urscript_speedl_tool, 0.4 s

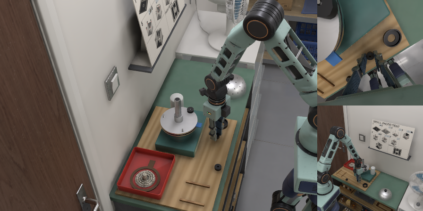R 122 1283 1133, 0 100 0, 65 0 76, 25. Base. Camera 2188, -6 70 71, 100 8 0

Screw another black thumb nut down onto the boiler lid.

speedl(in_tool([-0.030, -0.071, -0.120, 0.00, 0.01, -2.08]), a=5)
rq_move(255)
set_base([0.000, 0.000, 0.000])
